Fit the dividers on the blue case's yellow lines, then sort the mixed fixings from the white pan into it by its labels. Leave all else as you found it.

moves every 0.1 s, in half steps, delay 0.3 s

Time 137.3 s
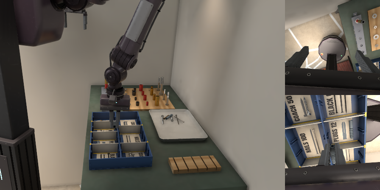C522 R477621459499600499401499487010e516486461 L409546604500600500597500476110e341463574

R494554498
R499542502
R497528500
R497514500
hold
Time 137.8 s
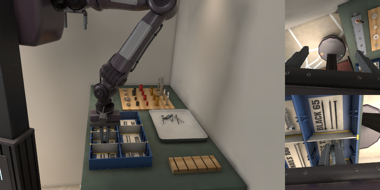C522 R473636455500600500401500484010e518505462 L409546604500600500597500476110e341463574

hold
hold
R498498499500500500510
R498498499500500500505
hold
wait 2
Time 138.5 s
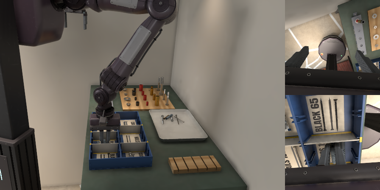C522 R473638455500600500401500484010e518506462 L409546604500600500597500476110e341463574

hold
R497486497
R497464497
R506446505
R518434521
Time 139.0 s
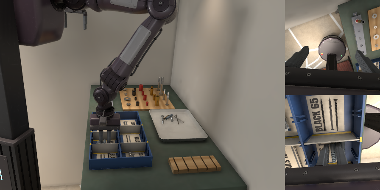C522 R473637455500600500401500484015e518505462 L409546604500600500597500476110e341463574

R540446546502504501500
R564474572502506501500
R581494590500506500500
R587500592498508499500
R586500594500508500500
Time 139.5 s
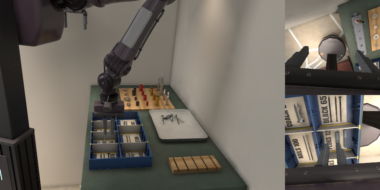C522 R480624462499600500401499486015e516485461 L409546604500600500597500476110e341463574

R584500592500508500500
R584498592500508500500
R584498592500508500500
R583500594500506500500
R584500595498506499500
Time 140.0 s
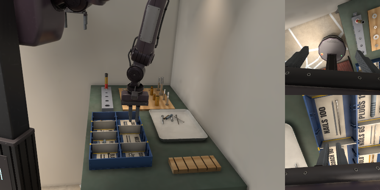C522 R504624489499600500400499493015e516486460 L409546604500600500597500476110e341463574

R580498588498508499500
R570498578501506498500
R555498562501504498500
R540498543500504500500
R521498524
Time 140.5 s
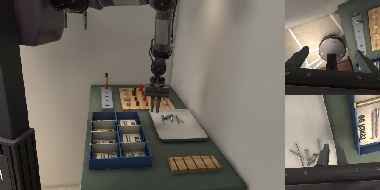C522 R529624516499600500400499500015e519500465 L409546604500600500597500476110e341463574

R508498509
hold
hold
R497516495
R497536492501498498500
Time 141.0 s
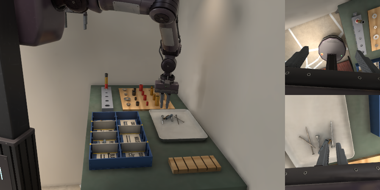C522 R536624523499600500400499502015e519506469 L409546604500600500597500476110e341463574

R496550489501496498500
R496554489500496500500
R495546490
R497534495
R498524499
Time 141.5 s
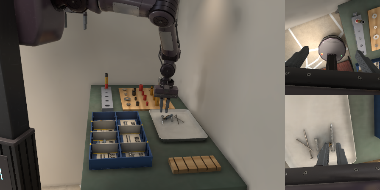C522 R536633522499600500400499500015e519512471 L409546604500600500597500476110e341463574

R497516497
hold
hold
R498498499501500498485
hold
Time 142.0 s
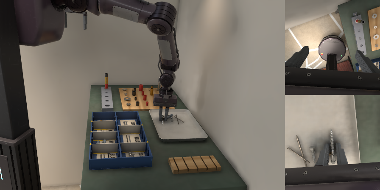C522 R535641521499600500400499500015e518516473 L409546604500600500597500476110e341463574

hold
hold
hold
hold
R498484499
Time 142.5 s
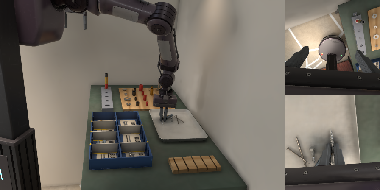C522 R535641521499600500400499500006e518516473 L409546604500600500597500476110e341463574

R498472499
R498466499
R496462499
R496454499
R498448499
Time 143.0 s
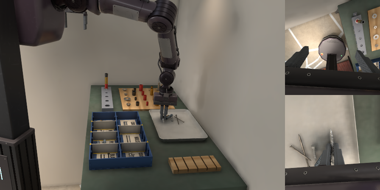C522 R536637521500600500400500500006e519513471 L409546604500600500597500476110e341463574

R498452499
R498462499
R497478500
hold
R497498497
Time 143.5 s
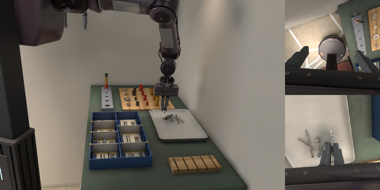C522 R535625521500600500400500500006e519504468 L409546604500600500597500476110e341463574

hold
R494498495
R478498489498498499500
R456498480498494499500
R431498469500492500500
R411496462502490501500
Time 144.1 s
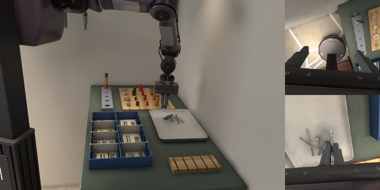C522 R534624520500600500400500499006e519503467 L409546604500600500597500476110e341463574

R396496454502488501500
R391498452500488500500
R394504455500488500500e498496490
R405514460500488500500
R442536476
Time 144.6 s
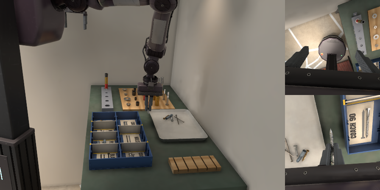C522 R509624510500600500401500489006e518495464 L409546604500600500597500476110e341463574

R476556487
R495556496
R498548499
R498536499
R497524497
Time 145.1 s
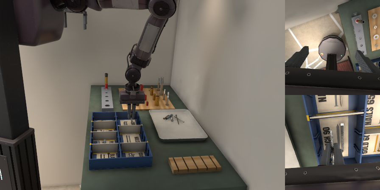C522 R496636504500600500401499484006e519503466 L409546604500600500597500476110e341463574

R497510497
hold
hold
hold
hold
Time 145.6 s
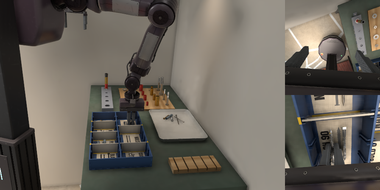C522 R496641504500600500401500484006e519508467 L409546604500600500597500476110e341463574

R498498499500500500510
R498498499500500500507
hold
hold
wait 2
R496496499
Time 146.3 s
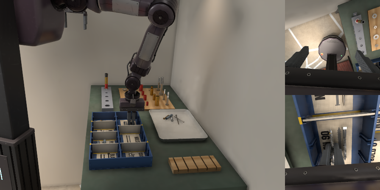C522 R496641504500600500401499484010e519508467 L409546604500600500597500476110e341463574

R497478500
R498458499
R500438497
R507428501500496500500
R542442513501486498500
